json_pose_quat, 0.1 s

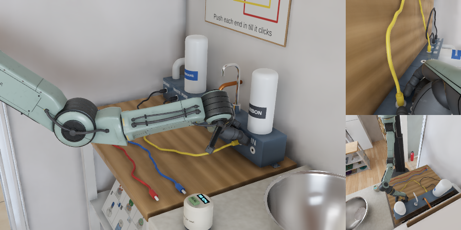R 843 142 905, 74 24 -63, -42 89 -17, 12, tips 22 35 128, 23 78 131, 8 53 89, -13 47 83. Base. Camera 568 -889 1465, 6 91 -41, 100 -7 0
{"arm": {"position": [0.843, 0.142, 0.905], "rotation": [0.431, -0.233, 0.871, 0.020], "gripper": 0.012, "thumb": [0.022, 0.035, 0.128], "index": [0.023, 0.078, 0.131], "middle": [0.008, 0.053, 0.089], "ring": [-0.013, 0.047, 0.083]}, "base": [0.000, 0.000, 0.000]}

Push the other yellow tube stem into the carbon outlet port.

{"arm": {"position": [0.835, 0.140, 0.916], "rotation": [0.428, -0.234, 0.873, 0.015], "thumb": [0.021, 0.034, 0.129], "middle": [0.008, 0.053, 0.090], "ring": [-0.014, 0.049, 0.087]}}
